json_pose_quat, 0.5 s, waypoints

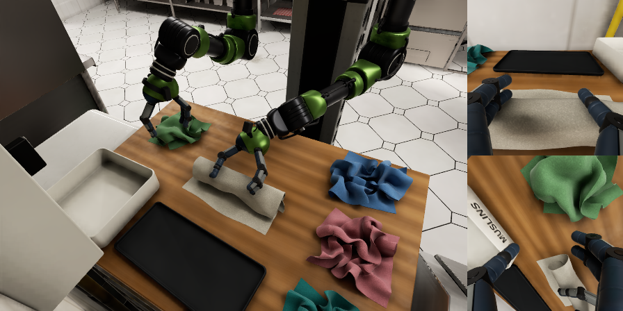R 556 -230 112, 11 0 -99, -90 42 -9, 74, tips 0 -46 146, 12 45 146, -12 45 147. L 607 2 64, 95 0 -31, -3 -99 -10, 95, tips 0 57 146, 12 -55 147, -12 -55 147. Base. Camera 960 251 600, -57 -39 -72, -50 87 -7
{"right": {"position": [0.556, -0.230, 0.112], "rotation": [0.045, -0.537, 0.842, -0.028], "gripper": 0.074, "thumb": [0.000, -0.046, 0.146], "index": [0.012, 0.045, 0.146], "middle": [-0.012, 0.045, 0.147]}, "left": {"position": [0.607, 0.002, 0.064], "rotation": [0.029, -0.807, 0.042, -0.588], "gripper": 0.095, "thumb": [0.000, 0.057, 0.146], "index": [0.012, -0.055, 0.147], "middle": [-0.012, -0.055, 0.147]}, "base": [0.000, 0.000, 0.000]}

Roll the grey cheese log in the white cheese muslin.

{"right": {"index": [0.012, 0.044, 0.146]}, "left": {"position": [0.648, 0.002, 0.057], "rotation": [0.031, -0.808, 0.044, -0.587], "gripper": 0.083, "thumb": [0.000, 0.051, 0.146], "index": [0.012, -0.049, 0.147], "middle": [-0.012, -0.050, 0.147]}}
